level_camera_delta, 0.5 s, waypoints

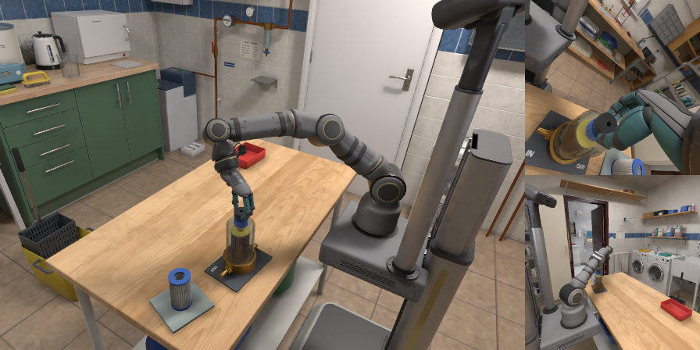R -24 541 730, 0 100 0, 60 0 -80, 31, tips 12 17 104, 18 61 105, 3 61 105. Base. Camera 1558, 3 50 86, 100 -6 0

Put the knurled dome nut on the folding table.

R496465504501542500485t502513497i499491498m500496499 B500500500
